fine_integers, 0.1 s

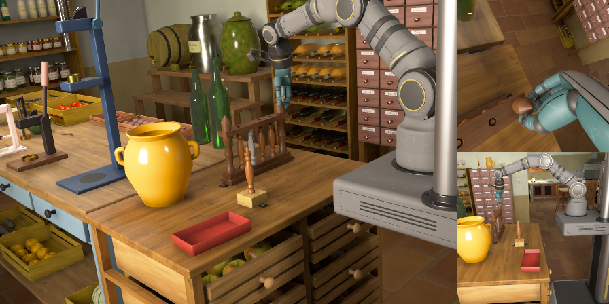R 576 -106 180, -15 36 -92, 33 -86 -39, 17, tips 12 26 104, 17 59 105, 3 51 106. Base. Camera -445 978 506, 73 -62 -30, -66 -74 -10
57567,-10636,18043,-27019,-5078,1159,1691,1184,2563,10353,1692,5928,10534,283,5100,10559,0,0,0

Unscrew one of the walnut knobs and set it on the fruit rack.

58062,-10198,18137,-24355,-13345,2659,192,1446,4095,9839,1666,4379,10071,395,4285,10197,1,5,1
